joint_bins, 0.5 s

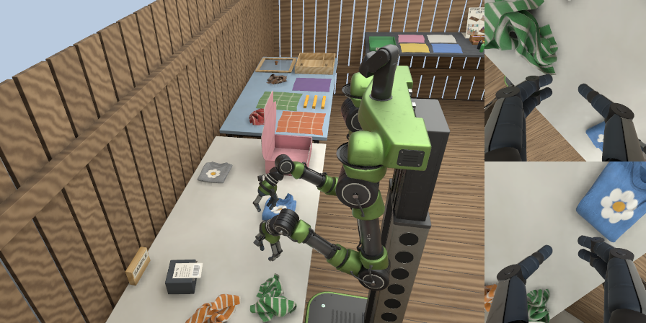R joints -13 -9 131 18 -79 150, 448 -110 149, 15 0 -99, -72 -69 -11, 39, tips 0 -29 146, 12 27 147, -12 27 147. L joints -7 -20 140 18 -78 155, 384 152 150, 11 -2 -99, 83 -56 10, 39, tips 0 29 146, 12 -27 147, -12 -27 147. Torso joints 646. Base. Camera 152 1161 1299, 24 -79 -56, -97 -24 -7

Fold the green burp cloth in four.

121 131 127 124 127 132 79 128 128 128 128 128 128 128 128 128 140 128 129 131 124 125 80 128 128 128 128 128 128 128 128 128 128 128 128 128
